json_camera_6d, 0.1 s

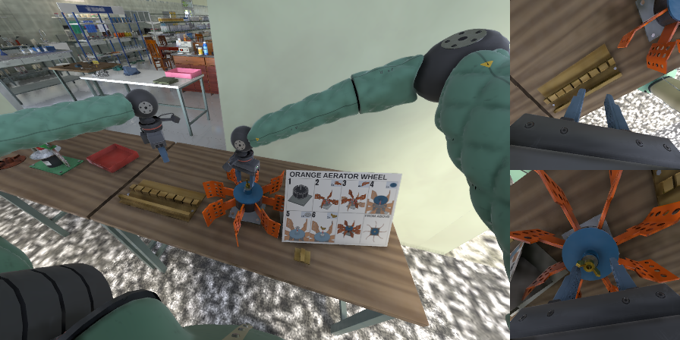R -41 49 722, 0 75 66, -87 -33 36, 54. L -362 -55 683, 0 75 66, 48 58 -66, 36. Base. Camera 697, 0 -75 -67
{"right": {"position": [-0.041, 0.049, 0.722], "rotation": [-0.486, 0.580, -0.654, -0.874, -0.326, 0.360], "gripper": 0.054}, "left": {"position": [-0.362, -0.055, 0.683], "rotation": [0.875, -0.317, 0.365, 0.483, 0.577, -0.658], "gripper": 0.036}, "base": [0.000, 0.000, 0.000]}

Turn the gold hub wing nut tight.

{"right": {"position": [-0.058, 0.057, 0.713], "rotation": [-0.376, 0.617, -0.692, -0.927, -0.246, 0.284], "gripper": 0.054}, "left": {"position": [-0.362, -0.055, 0.684], "rotation": [0.875, -0.317, 0.365, 0.483, 0.577, -0.658], "gripper": 0.036}, "base": [0.000, 0.000, 0.000]}
